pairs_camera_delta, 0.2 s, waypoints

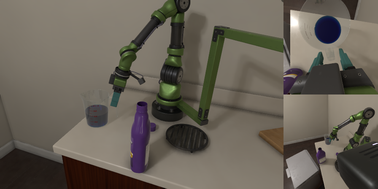R -121 26 912, -30 86 42, 0 -44 90, 54. Camera 552, 4 -90 -44

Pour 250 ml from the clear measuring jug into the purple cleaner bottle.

position x=-19 y=+29 z=+14 rotation rx=+0.3 ry=+0.3 rz=-0.1 grip=-10
